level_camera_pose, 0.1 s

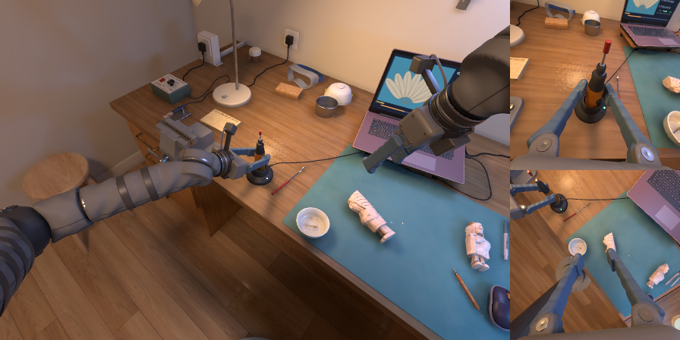R 257 373 345, -11 94 32, 93 -2 36, 49. L 14 568 537, 61 49 62, 71 0 -70, 31. Camera 663, 0 76 65, 100 0 0
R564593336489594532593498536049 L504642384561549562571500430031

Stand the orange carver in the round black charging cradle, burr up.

L504642384561549562571500430070
